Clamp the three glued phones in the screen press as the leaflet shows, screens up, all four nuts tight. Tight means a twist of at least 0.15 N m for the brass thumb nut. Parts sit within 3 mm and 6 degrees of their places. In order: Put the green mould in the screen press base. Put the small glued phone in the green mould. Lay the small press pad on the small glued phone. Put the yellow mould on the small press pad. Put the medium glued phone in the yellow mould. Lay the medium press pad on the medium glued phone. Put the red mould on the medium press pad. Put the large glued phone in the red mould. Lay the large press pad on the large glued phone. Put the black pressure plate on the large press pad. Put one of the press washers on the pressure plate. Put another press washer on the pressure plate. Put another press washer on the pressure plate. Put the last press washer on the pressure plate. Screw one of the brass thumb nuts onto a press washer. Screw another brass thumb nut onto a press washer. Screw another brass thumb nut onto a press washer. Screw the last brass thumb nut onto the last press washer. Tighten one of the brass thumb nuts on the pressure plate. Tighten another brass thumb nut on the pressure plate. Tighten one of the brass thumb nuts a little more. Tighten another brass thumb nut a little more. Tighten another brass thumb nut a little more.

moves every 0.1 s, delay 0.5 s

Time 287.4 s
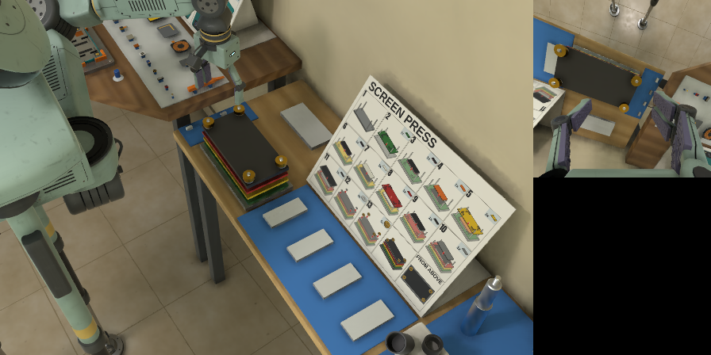C549 R474717502500600500418500557102e386678514

R497505495500494500500e498504501
R499505498
hold
hold
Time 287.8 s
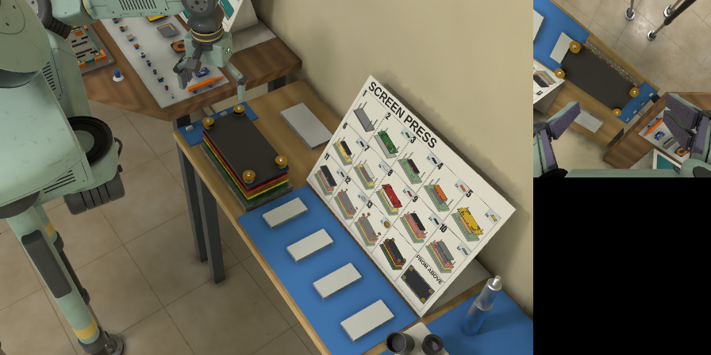C549 R470713497500600500406500533120e385677514

hold
hold
hold
hold
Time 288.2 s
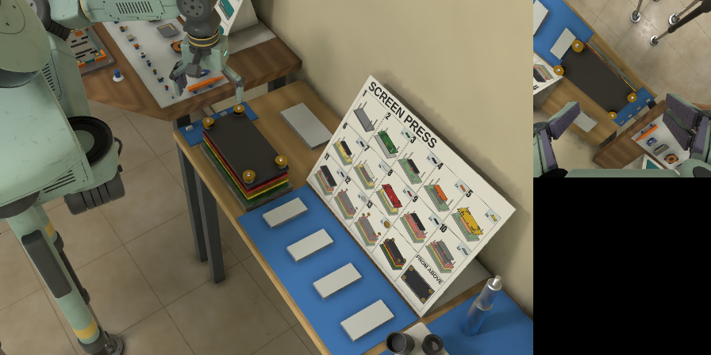C549 R469715496500600500404500528120e384678514

hold
hold
hold
hold
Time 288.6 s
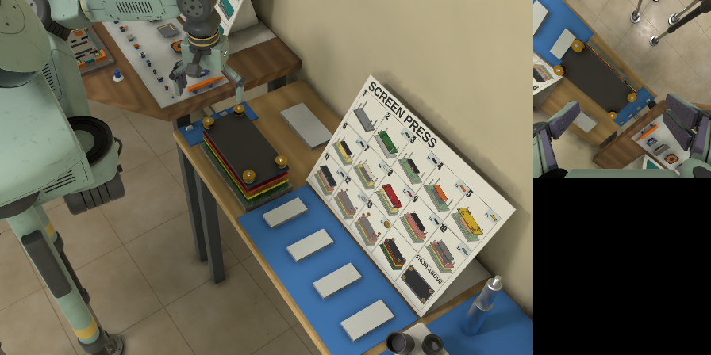C549 R469715496500600500404500528120e384678514

hold
hold
hold
hold
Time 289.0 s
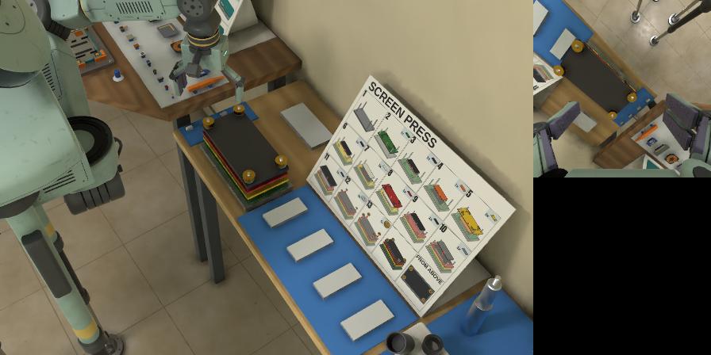C549 R469715496500600500404500528120e384678514

done
